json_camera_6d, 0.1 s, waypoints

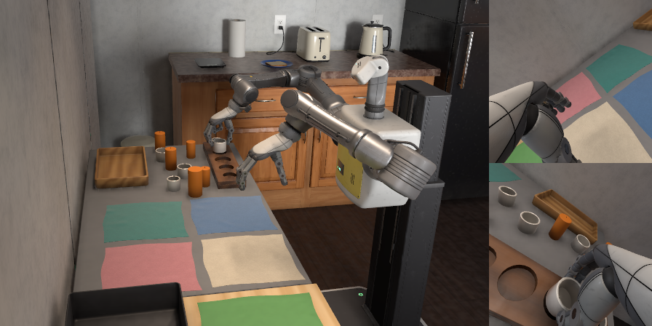R -101 -85 2269, -2 92 38, -99 3 -12, 48, tips 13 18 134, 26 82 135, 6 83 135, -11 46 60. L 50 51 1548, -3 93 38, 98 -6 21, 104, tips 9 10 133, 25 -112 135, 7 -113 135, -11 -113 131. Base. Camera 853, 3 -93 -38
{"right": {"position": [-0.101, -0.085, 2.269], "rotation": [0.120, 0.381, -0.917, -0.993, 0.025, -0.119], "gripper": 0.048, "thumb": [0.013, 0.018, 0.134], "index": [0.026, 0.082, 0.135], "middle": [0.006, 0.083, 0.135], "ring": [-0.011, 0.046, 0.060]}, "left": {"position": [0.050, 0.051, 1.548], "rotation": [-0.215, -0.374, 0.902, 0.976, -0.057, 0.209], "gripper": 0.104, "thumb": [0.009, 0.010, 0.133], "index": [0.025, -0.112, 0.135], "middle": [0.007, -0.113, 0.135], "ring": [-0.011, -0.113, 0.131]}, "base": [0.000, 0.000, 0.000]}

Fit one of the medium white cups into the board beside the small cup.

{"right": {"position": [-0.101, -0.078, 2.274], "rotation": [0.120, 0.381, -0.917, -0.993, 0.025, -0.119], "gripper": 0.034, "thumb": [0.013, 0.033, 0.132], "index": [0.025, 0.075, 0.134], "middle": [0.006, 0.075, 0.133], "ring": [-0.011, 0.045, 0.061]}, "left": {"position": [0.050, 0.051, 1.549], "rotation": [-0.215, -0.372, 0.903, 0.976, -0.059, 0.209], "gripper": 0.104, "thumb": [0.009, 0.010, 0.133], "index": [0.025, -0.112, 0.135], "middle": [0.007, -0.113, 0.135], "ring": [-0.011, -0.113, 0.131]}, "base": [0.000, 0.000, 0.000]}
